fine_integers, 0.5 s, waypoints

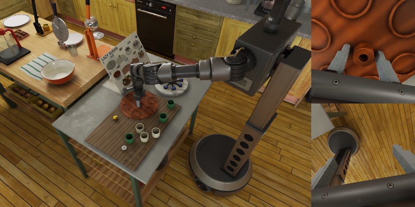R 323 -417 500, 0 0 -100, 0 -100 0, 110. L 565 418 33, 0 0 -100, 62 -78 0, 51. Base. Camera -201 1068 1138, 46 -49 -75, -73 -68 0
32332,-41696,49997,-31409,3,5,11000,56520,41775,3281,-29624,-10315,15,5130,0,0,0

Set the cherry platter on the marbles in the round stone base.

32336,-41732,49986,-31407,-2,6,11000,56518,41779,3309,-29649,-10297,65,2730,0,1,1
